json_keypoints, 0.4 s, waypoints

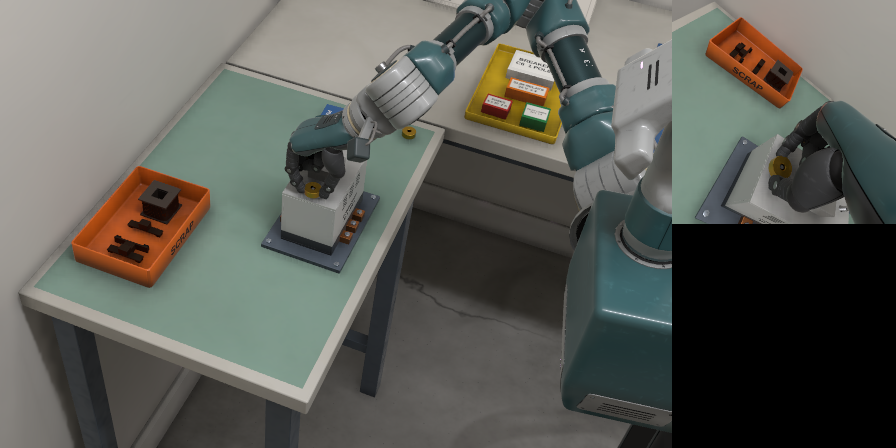R 473 -167 121, 1 1 -100, 99 -15 1, 8, tips 12 30 124, 16 62 125, 7 44 64, -10 41 57, -21 40 52. Base. Camera 295 740 977, 11 -70 -71, -97 -22 7
{"arm": {"points": [471.5, -167.7, 240.7, 458.9, -164.4, 120.6, 486.4, -168.7, 120.8], "thumb": [12.1, 30.3, 124.2], "index": [16.2, 62.4, 125.1], "middle": [6.8, 43.8, 64.3], "ring": [-9.9, 41.1, 57.1], "little": [-21.4, 40.5, 52.1]}, "base": [0.0, 0.0, 0.000]}

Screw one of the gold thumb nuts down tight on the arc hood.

{"arm": {"points": [473.1, -169.6, 241.1, 466.1, -163.4, 121.0, 482.3, -175.1, 121.2], "thumb": [20.4, 65.1, 108.2], "index": [21.7, 30.2, 109.2], "middle": [6.8, 44.8, 62.6], "ring": [-10.0, 41.6, 56.4], "little": [-21.4, 41.4, 51.2]}}
